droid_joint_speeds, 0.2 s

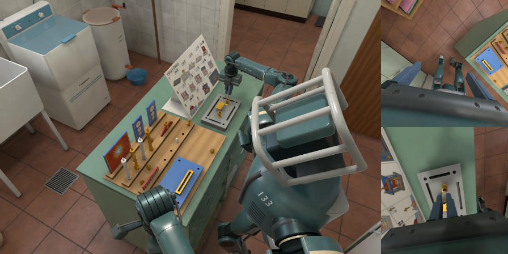R joints 102 126 -103 76 -96 86 -108, 73 -728 120, 0 0 -100, -86 51 0, 10. L joints 131 38 -102 103 -55 97 -116, 391 145 400, 0 0 -100, 0 -100 0, 110. Torso joints 437. Base. Camera 331 391 1108, -3 -66 -75, -100 5 -1

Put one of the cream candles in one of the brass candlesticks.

[0.01, -0.01, -0.05, -0.03, 0.01, -0.04, -0.01, 1.00, 0.00, 0.00, 0.00, 0.00, 0.00, 0.00, 0.00, 0.00, 0.000, 0.000, 0.000, 0.00]
